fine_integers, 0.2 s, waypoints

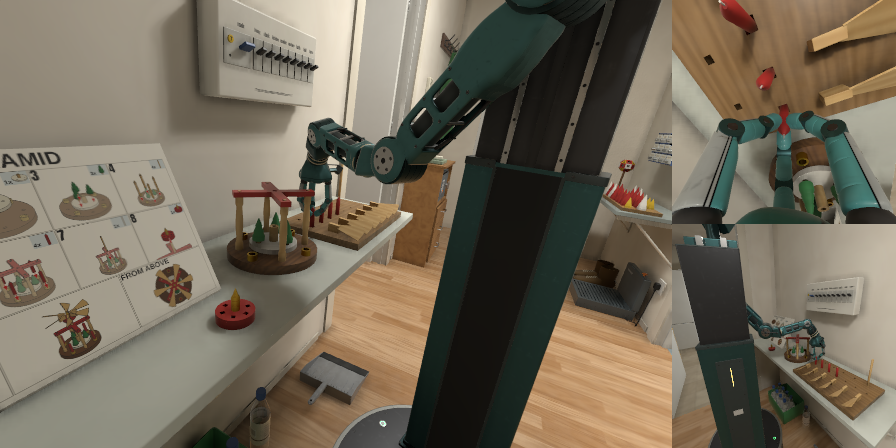R -59 -524 829, 0 0 -100, 60 80 0, 7, tips 0 -12 151, 10 6 151, -10 6 151. Base. Camera 623 119 1112, -74 -59 -32, -65 75 9
-5875,-52362,82856,-9865,-29772,-2,747,0,-1206,15112,1038,599,15104,-1044,603,15074,0,0,0

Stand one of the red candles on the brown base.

-5879,-52379,84640,-9864,-29773,5,1218,0,784,13922,-1560,-899,13114,1451,-895,13183,-1,0,1
